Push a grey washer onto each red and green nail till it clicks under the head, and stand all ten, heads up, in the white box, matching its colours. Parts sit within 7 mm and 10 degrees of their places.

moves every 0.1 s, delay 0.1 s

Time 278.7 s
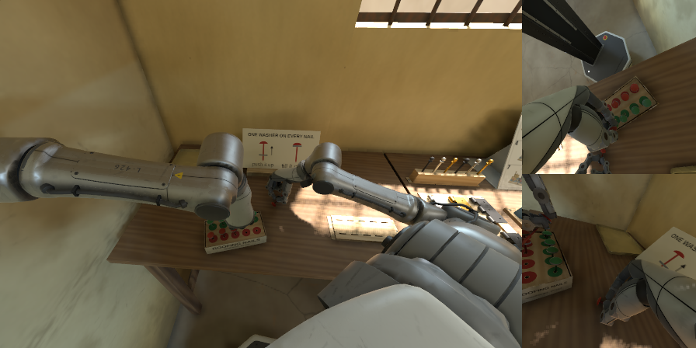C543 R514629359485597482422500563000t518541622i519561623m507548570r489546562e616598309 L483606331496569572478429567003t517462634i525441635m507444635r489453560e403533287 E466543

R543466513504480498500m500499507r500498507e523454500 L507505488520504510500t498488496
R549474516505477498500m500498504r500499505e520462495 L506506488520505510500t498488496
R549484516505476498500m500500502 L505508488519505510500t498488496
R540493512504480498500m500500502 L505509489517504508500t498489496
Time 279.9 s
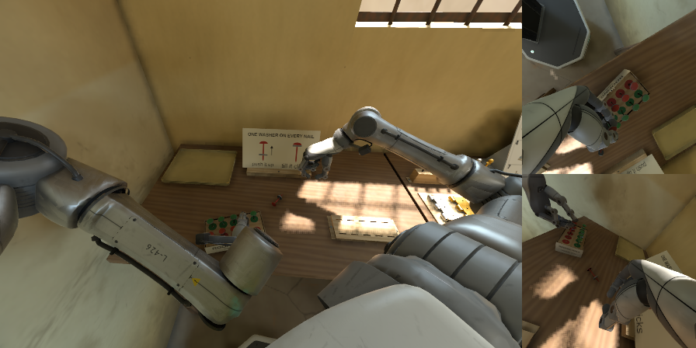C543 R543614369498599489402500519005t517536622i519566624m507547580r489544571e627576308 L487611325492525597505403525003t517462634i525441635m507444635r489453560e419538294 E466543

L500504499t497489496
L500503499t497489496
L500502498t497489496
L499501498t497488496
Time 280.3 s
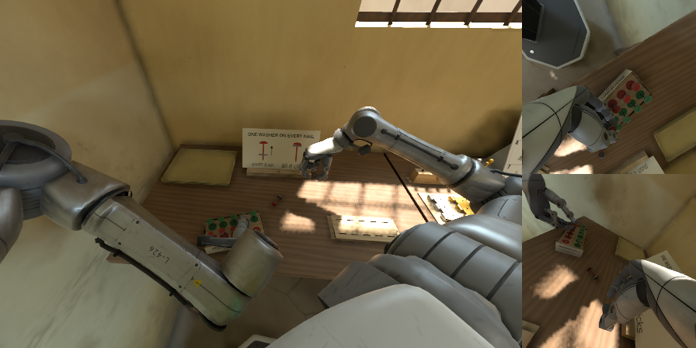C543 R543614369498599489402500519005t517536622i519566624m507547580r489544571e627576308 L487613325492525597505403525003t517462634i525441635m507444635r489453560e419540294 E466543

Lt497488496
Lt497488496
L500499499t497489496
Lt497489496
L500500499t497489496
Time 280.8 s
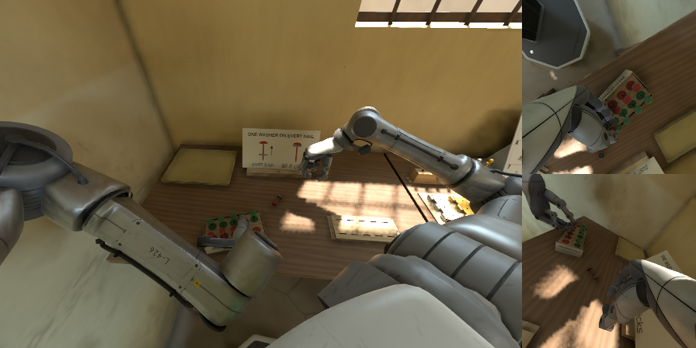C543 R543614369498599489402500519005t517536622i519566624m507547580r489544571e627576308 L487614325492525597505403525003t517462634i525441635m507444635r489453560e419540294 E466543

L500502498t497488496
L500502498t497488497
L500502498t497489497
Lt497489496
